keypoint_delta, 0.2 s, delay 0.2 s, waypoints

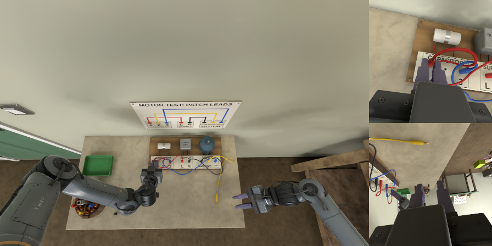R 232 819 -50, -70 70 -16, 22 0 -97, 26. L -153 901 127, -1 71 71, 100 0 1, 11. Base. Head 0 69. Camera 1806, 0 93 36, 100 0 0

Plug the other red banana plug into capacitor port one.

R500500501 L500504500489500500511500500 B500500500 E500500
